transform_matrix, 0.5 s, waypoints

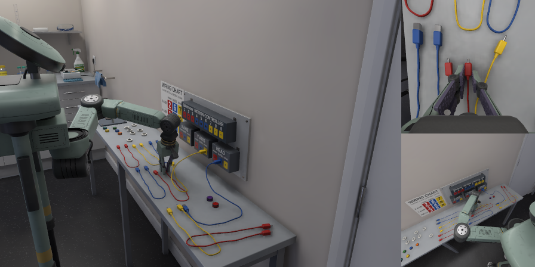R 617 161 23, -3 25 -97, 99 11 -1, 14. Base. Camera 212 -1123 678, 39 86 -34, 91 -41 1
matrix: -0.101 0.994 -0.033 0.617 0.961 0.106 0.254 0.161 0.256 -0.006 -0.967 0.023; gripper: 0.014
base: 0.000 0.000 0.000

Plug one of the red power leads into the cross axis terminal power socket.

matrix: 0.351 0.932 0.093 0.615 0.900 -0.363 0.241 0.153 0.258 -0.001 -0.966 0.139; gripper: 0.000
